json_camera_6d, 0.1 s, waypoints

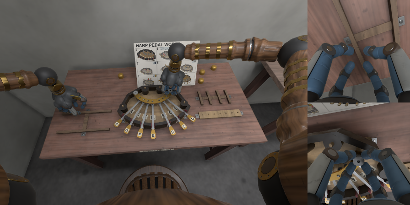R 102 -77 876, -1 53 85, 64 65 -40, 25, tips 0 -22 179, 22 0 179, 0 22 179, -22 0 179. L -460 37 847, 1 52 85, 48 75 -46, 38, tips 0 29 179, 29 0 179, -1 -29 178, -28 0 179. Base. Head -4 58. Camera 818, 0 -53 -85
{"right": {"position": [0.102, -0.077, 0.876], "rotation": [0.765, -0.544, 0.346, 0.644, 0.652, -0.400], "gripper": 0.025, "thumb": [0.000, -0.022, 0.179], "index": [0.022, 0.000, 0.179], "middle": [0.000, 0.022, 0.179], "ring": [-0.022, 0.000, 0.179]}, "left": {"position": [-0.460, 0.037, 0.847], "rotation": [0.877, -0.412, 0.246, 0.480, 0.747, -0.460], "gripper": 0.038, "thumb": [0.000, 0.029, 0.179], "index": [0.029, 0.000, 0.179], "middle": [-0.001, -0.029, 0.178], "ring": [-0.028, 0.000, 0.179]}, "base": [0.000, 0.000, 0.000], "head": [-0.076, 1.013]}

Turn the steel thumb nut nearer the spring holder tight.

{"right": {"position": [0.102, -0.076, 0.876], "rotation": [0.765, -0.543, 0.346, 0.644, 0.652, -0.401], "gripper": 0.009, "thumb": [0.000, -0.012, 0.173], "index": [0.007, 0.000, 0.171], "middle": [0.000, 0.008, 0.171], "ring": [-0.008, 0.000, 0.171]}, "left": {"position": [-0.460, 0.036, 0.847], "rotation": [0.877, -0.411, 0.246, 0.480, 0.747, -0.460], "gripper": 0.037, "thumb": [0.000, 0.028, 0.179], "index": [0.028, -0.001, 0.179], "middle": [0.000, -0.029, 0.178], "ring": [-0.028, 0.001, 0.178]}, "base": [0.000, 0.001, 0.000], "head": [-0.081, 1.015]}
